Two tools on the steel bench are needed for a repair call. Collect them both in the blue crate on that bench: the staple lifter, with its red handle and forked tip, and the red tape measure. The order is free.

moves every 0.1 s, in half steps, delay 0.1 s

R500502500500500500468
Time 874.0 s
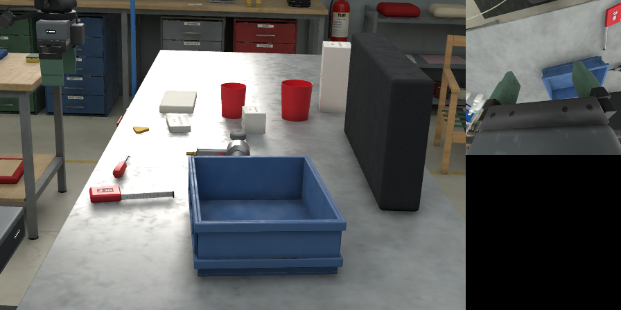C518 R418575589500600500501500600094e341553612

R503508511500496500500
R505518528497490500500
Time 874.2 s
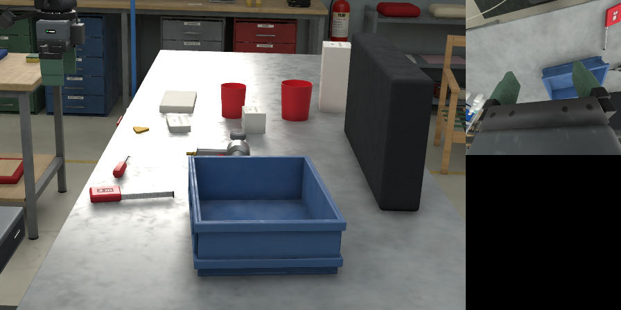C518 R418575589500600500501500600094e341553612

R509528550496482501500
R512538569494476503500
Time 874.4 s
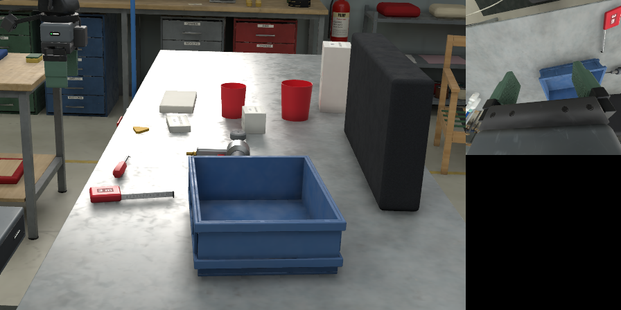C518 R419577593500600499496501600089e341553612

R509544584493472504500
R502546591493470504500
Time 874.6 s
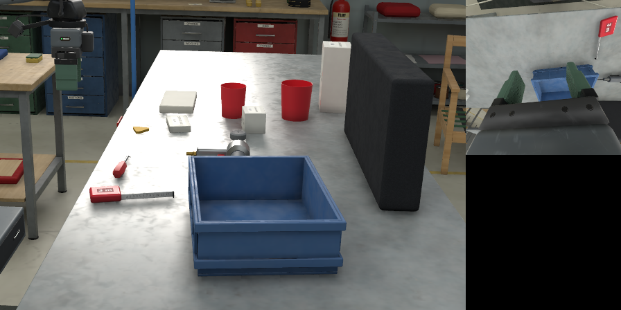C518 R420581602499600496485504599071e339553612

R497548592493468504500
R499550593493466504500
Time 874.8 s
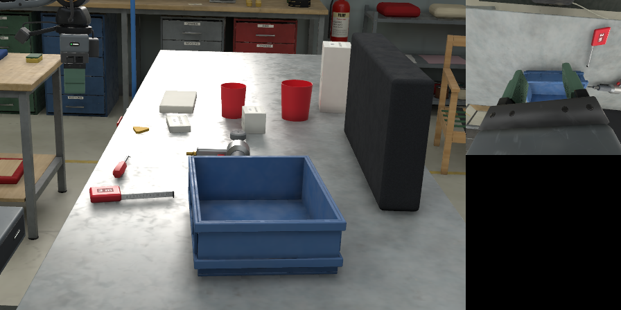C518 R420586612498600492474507596062e338554611

R500548592494468506500
R502550593494468506500
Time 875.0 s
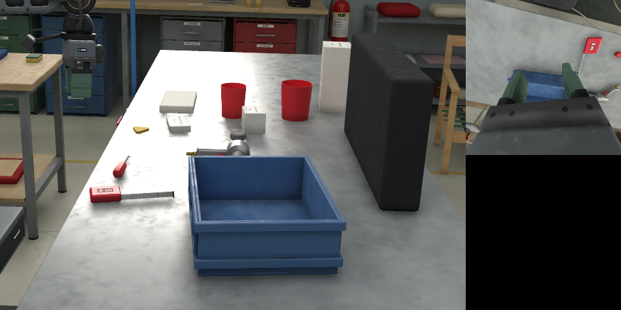C518 R420591622498599489462509592062e339554610

R504550593494468506500
R506550592496468507500
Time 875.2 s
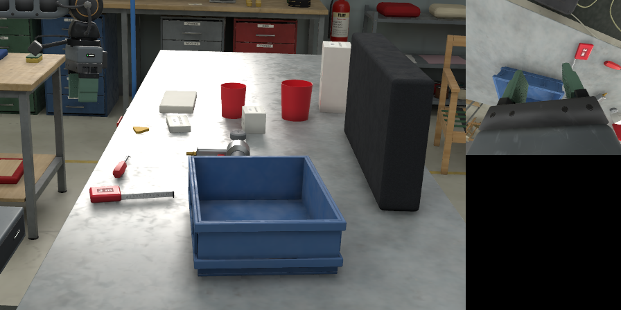C518 R420597632497599486450511586062e341553610

R507550593494468508500
R507550593494468508500
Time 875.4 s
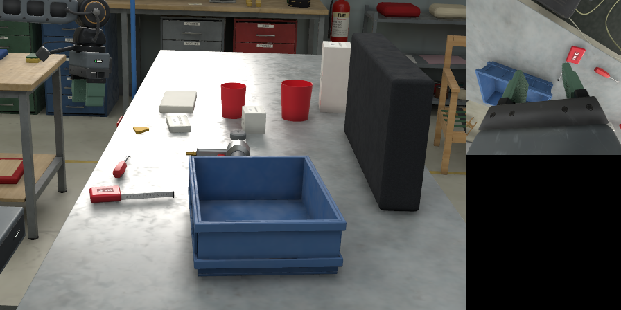C518 R421602643496598483440511579062e346553612

R506548592496468510500
R507548593496468510500
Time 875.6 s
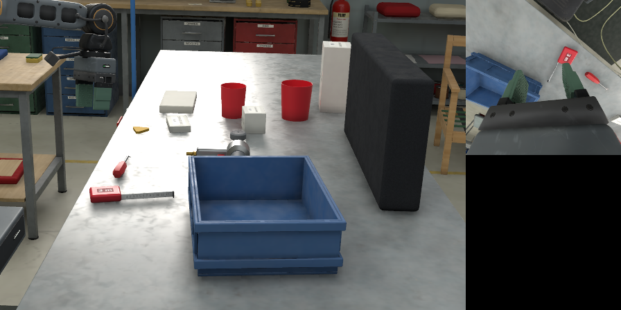C518 R421607653495598480430511571062e352554615

R507550593496470510500
R506552592496470510500
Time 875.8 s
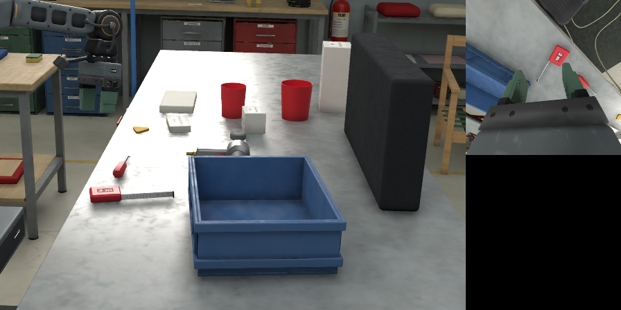C518 R422612663494597477422510562062e358555621

R506552592496468510500
R507552591494468508500
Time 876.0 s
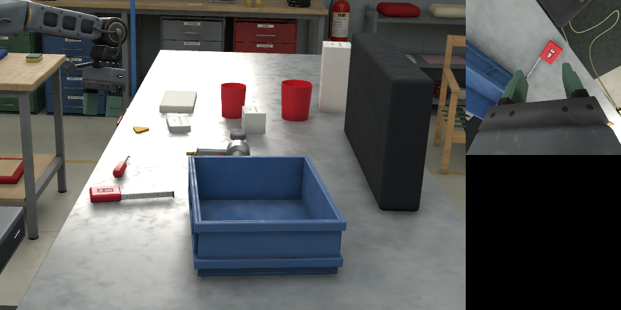C518 R422617673493596474415508552062e363557627

R507554591494470508500
R507558591496470510500
